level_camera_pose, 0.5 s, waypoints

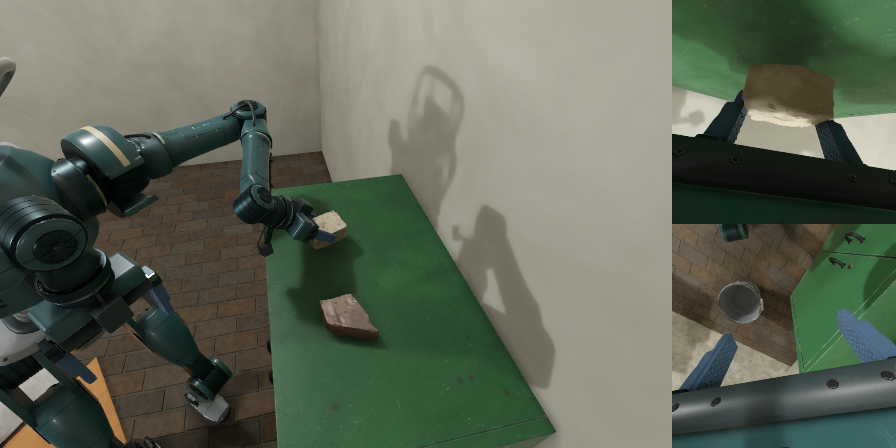R -293 443 236, 0 100 0, 55 0 83, 110. L -34 559 582, 60 69 41, -55 -2 83, 70. Camera 624, 0 68 73, 100 0 0
R427611309500600500555500583110 L492640396560569541445498583070

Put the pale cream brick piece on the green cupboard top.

L491641396560569541444499583060
